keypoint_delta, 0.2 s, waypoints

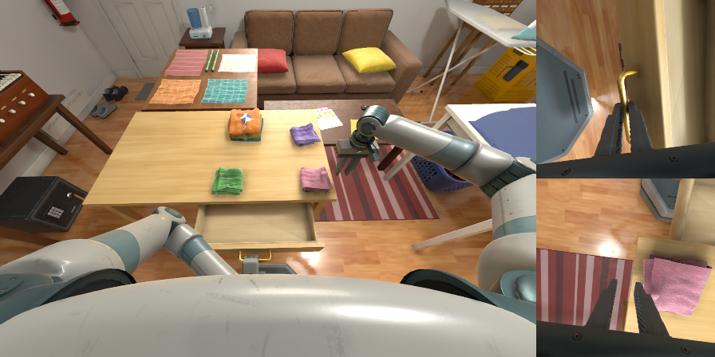R 306 611 420, 0 100 -1, -100 0 0, 30. L -53 759 104, 1 86 51, -2 -51 86, 11. Base. Head 0 57. Camera 1444, 0 84 54, 100 0 0

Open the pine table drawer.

R500500500500499499500500499 L499499491500509485499497503 B500500500 E500499
